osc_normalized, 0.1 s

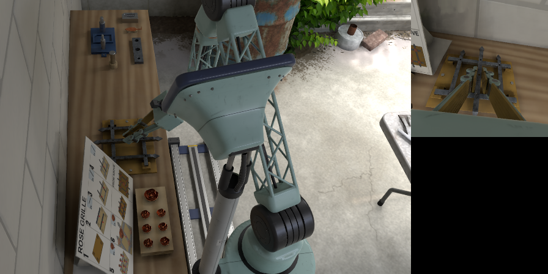R 590 402 801, 1 71 -71, 100 -1 1, 13. Base. Camera -533 453 2185, 61 -19 -77, -17 -98 11

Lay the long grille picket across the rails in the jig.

[-0.001, 0.001, -0.019, 0.000, 0.000, 0.000, 1.00, 0.000, 0.000, 0.000]
